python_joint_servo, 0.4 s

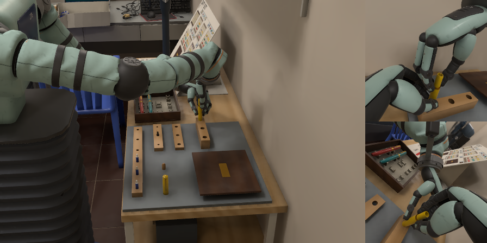R joints 78 21 -67 56 119 -68 -29, 555 42 97, 1 -2 -100, 5 100 -2, 7, tips 13 29 104, 20 51 106, 5 46 105. L joints 27 14 -13 88 67 -58 48, 552 49 66, -1 -82 -57, -100 1 0, 8, tips 13 -28 105, 20 -49 106, 5 -48 105. Torso joints 285. Base. Camera 391 -1082 661, 8 87 -48, 100 -9 0
right.servo_j([1.357, 0.369, -1.162, 0.972, 2.078, -1.195, -0.504])
right.gripper.move(0.007)
right.move_thumb(0.013, 0.029, 0.104)
right.move_index(0.020, 0.051, 0.106)
right.move_middle(0.005, 0.046, 0.105)
left.servo_j([0.474, 0.244, -0.235, 1.531, 1.161, -1.008, 0.833])
left.gripper.move(0.008)
left.move_thumb(0.013, -0.028, 0.105)
left.move_index(0.020, -0.049, 0.106)
left.move_middle(0.005, -0.048, 0.105)
torso.move(0.285)
base.move(0.000, 0.000, 0.000)

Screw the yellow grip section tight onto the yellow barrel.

right.servo_j([1.441, 0.502, -1.420, 1.383, 1.344, -0.947, 0.878])
right.gripper.move(0.000)
right.move_thumb(0.014, 0.045, 0.098)
right.move_index(0.018, 0.041, 0.102)
right.move_middle(0.005, 0.039, 0.101)
left.servo_j([0.478, 0.243, -0.236, 1.526, 1.160, -1.006, 0.832])
left.gripper.move(0.000)
left.move_thumb(0.014, -0.048, 0.098)
left.move_index(0.019, -0.040, 0.102)
left.move_middle(0.005, -0.039, 0.101)
